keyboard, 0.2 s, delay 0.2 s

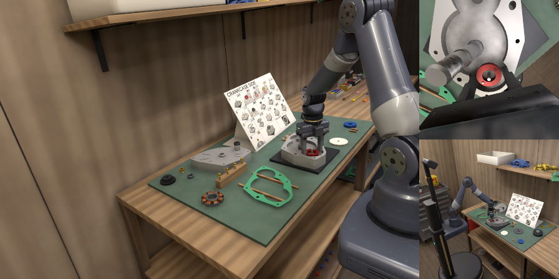R 335 513 950, 0 100 0, 97 0 24, 58. Base. Camera 581, -5 40 92, 99 13 0

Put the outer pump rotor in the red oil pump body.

> a3 r23
